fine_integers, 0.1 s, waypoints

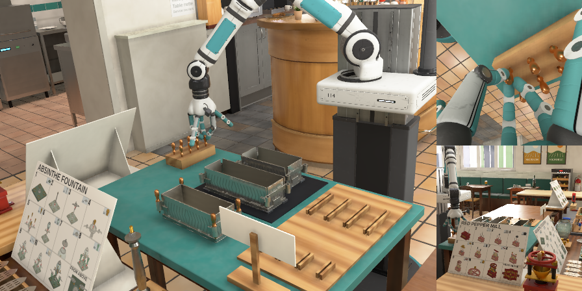R 351 -471 919, 0 0 -100, 0 -100 0, 7, tips 0 -13 147, 112 -37 130, 7 9 147, -6 8 147, -112 -36 130. Base. Camera 1520 599 1497, -70 -61 -37, -62 78 -9
35144,-47123,91879,31397,-29,34,742,0,-1327,14671,11236,-3655,12964,721,925,14712,-636,790,14665,-11172,-3637,13009,0,0,0

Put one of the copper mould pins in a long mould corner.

35136,-47199,92213,31402,-29,37,880,0,1320,12679,10584,-3452,13567,-763,-953,12963,815,-1053,12976,-10658,-3474,13424,8,-22,-1
